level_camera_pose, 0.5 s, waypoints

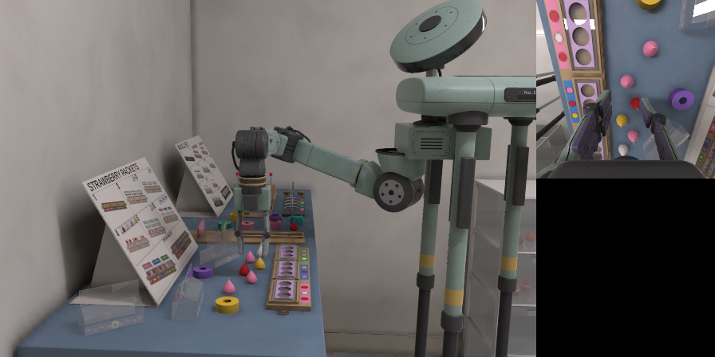R -34 364 1185, 1 100 1, -100 1 6, 45. Base. Camera 447, 0 16 99, 100 -1 0
R491591546501600501400501506045 B500500500

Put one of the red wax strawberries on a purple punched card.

R486595554500600500400500507045
